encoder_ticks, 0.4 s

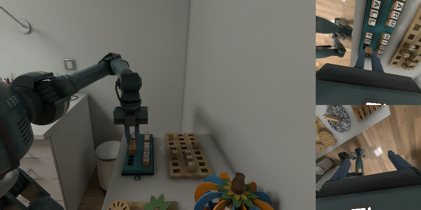R joints 163 57 -135 95 -55 108 -152, 373 -361 290, 0 0 -100, 0 -100 0, 110. L joints 124 64 -115 126 -75 86 -17, 358 251 82, 1 -1 -100, 97 26 1, 19. Torso joints 265. Base. Camera 564 -266 432, -20 91 -36, 97 22 1
3901,2693,509,3124,1427,3277,323,110,3455,2771,742,3478,1193,3025,1859,19,265,0,0,2048

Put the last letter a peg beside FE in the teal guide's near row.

3901,2694,508,3126,1427,3276,323,110,3437,2778,705,3508,1153,2983,1876,10,265,0,0,2048
